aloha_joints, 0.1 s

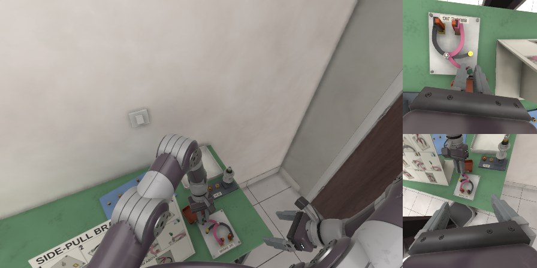R joints 53 0 49 124 63 44 15, 266 -234 254, 36 55 -75, 79 -61 -8, 94. L joints -24 71 -2 96 25 33 20, 369 -5 65, -33 -11 -94, -34 94 1, 19. Torso joints 829. Base. Camera 24 -1 908, 72 1 -70, 1 -100 0
[-0.416, 1.244, -0.040, 1.670, 0.440, 0.576, 0.356, 0.21, 0.931, 0.006, 0.850, 2.173, 1.102, 0.762, 0.265, 1.00, 0.829, 0.000, 0.000, 0.000]

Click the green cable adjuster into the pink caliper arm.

[-0.425, 1.229, -0.034, 1.688, 0.449, 0.569, 0.354, 0.21, 0.931, 0.007, 0.851, 2.172, 1.104, 0.762, 0.264, 1.00, 0.829, 0.000, 0.000, 0.000]
